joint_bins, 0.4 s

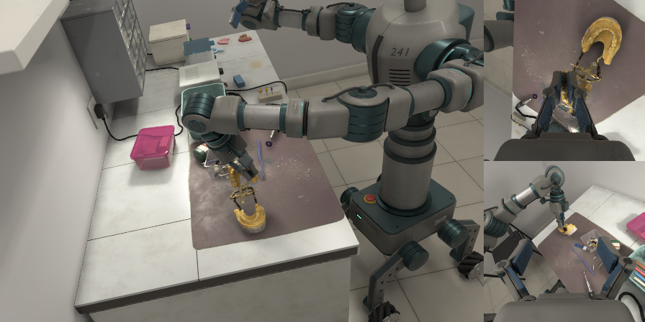R joints 102 56 -35 129 91 -79 -128, 450 -149 387, 66 60 -45, 54 -79 -28, 96. L joints 111 7 -93 44 -68 111 134, 601 73 120, -38 -1 -93, 92 7 -38, 8. Torso joints 186. Base. Camera 845 772 748, -25 -74 -63, -89 42 -15

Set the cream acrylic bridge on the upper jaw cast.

128 128 128 128 128 128 128 255 126 126 127 130 127 125 133 22 128 128 128 128
